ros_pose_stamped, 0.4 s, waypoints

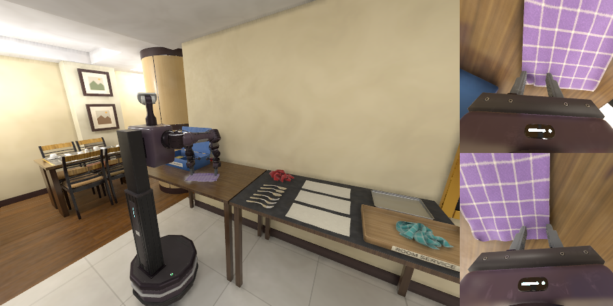R 571 -135 22, -3 4 -100, 89 46 0, 40. L 465 77 23, 2 -5 -100, -89 -46 0, 40. Base. Camera -658 -1126 656, 80 54 -26, 55 -83 -3
right_pose: {position: {x: 0.5713, y: -0.1347, z: 0.0215}, orientation: {x: -0.519, y: -0.854, z: -0.012, w: 0.024}}
right_gripper: {position: 0.0403}
left_pose: {position: {x: 0.4645, y: 0.0773, z: 0.0226}, orientation: {x: 0.853, y: -0.521, z: 0.023, w: 0.016}}
left_gripper: {position: 0.0401}
base: {forward: 0.0000, left: 0.0000, turn_left: 0.000}

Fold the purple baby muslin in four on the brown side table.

right_pose: {position: {x: 0.5714, y: -0.1348, z: 0.0139}, orientation: {x: -0.519, y: -0.854, z: -0.013, w: 0.023}}
left_pose: {position: {x: 0.4635, y: 0.0777, z: 0.0141}, orientation: {x: 0.853, y: -0.521, z: 0.024, w: 0.016}}
left_gripper: {position: 0.0402}
base: {forward: 0.0000, left: 0.0001, turn_left: 0.000}
